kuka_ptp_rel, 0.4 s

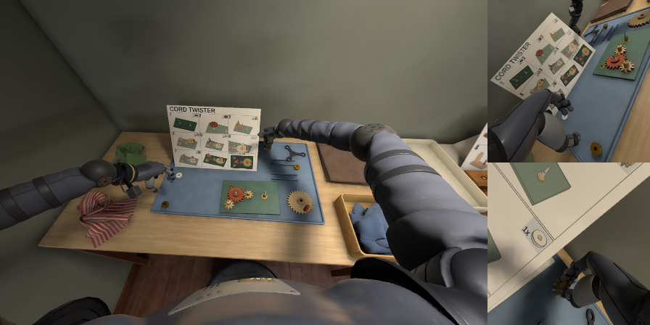R joints 75 26 -110 54 70 -27 37, 713 -208 60, 0 0 -100, 98 17 0, 8, tips 15 34 124, 24 55 125, 6 58 125, -10 42 56, -22 41 51. L joints 66 72 -90 115 67 -36 9, 470 258 145, 0 0 -100, -77 64 0, 42, tips 15 -18 124, 24 -75 126, 6 -75 125, -10 -40 66, -21 -39 60. Torso joints 788. Camera 125 -9 691, 60 -7 -79, -12 -99 0

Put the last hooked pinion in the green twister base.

R: PTP_REL {A1 7.63, A2 4.58, A3 -2.50, A4 13.44, A5 -8.48, A6 -8.12, A7 16.95}
R: GRIP(0.0)
L: PTP_REL {A1 -0.04, A2 -0.04, A3 -0.03, A4 -0.10, A5 0.03, A6 0.07, A7 -0.06}
L: GRIP(41.5)
